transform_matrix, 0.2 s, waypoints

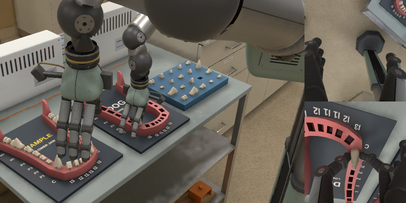R 420 -203 62, 0 -1 -100, 22 98 -1, 14, tips 0 -17 145, 23 89 139, 0 15 146, -23 89 139. L 425 318 402, 0 0 -100, 0 -100 0, 126, tips 0 76 145, 23 -74 147, 0 -74 147, -23 -74 147. Base. Camera 203 929 882, 13 -83 -54, -98 -18 5
right matrix: -0.977 0.215 0.001 0.420 0.215 0.976 -0.013 -0.203 -0.004 -0.013 -1.000 0.062; gripper: 0.014; thumb: 0.000 -0.017 0.145; index: 0.023 0.089 0.139; middle: 0.000 0.015 0.146; ring: -0.023 0.089 0.139
left matrix: 1.000 0.001 -0.002 0.425 0.001 -1.000 -0.001 0.318 -0.002 0.001 -1.000 0.402; gripper: 0.126; thumb: 0.000 0.076 0.145; index: 0.023 -0.074 0.147; middle: 0.000 -0.074 0.147; ring: -0.023 -0.074 0.147
base: 0.000 0.000 0.000

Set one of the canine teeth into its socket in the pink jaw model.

right matrix: -0.976 0.216 0.001 0.420 0.216 0.976 -0.013 -0.203 -0.004 -0.013 -1.000 0.062; gripper: 0.011; thumb: 0.000 -0.016 0.145; index: 0.023 0.090 0.139; middle: 0.000 0.014 0.146; ring: -0.023 0.090 0.139
left matrix: 1.000 0.001 -0.001 0.425 0.001 -1.000 0.001 0.318 -0.001 -0.001 -1.000 0.402
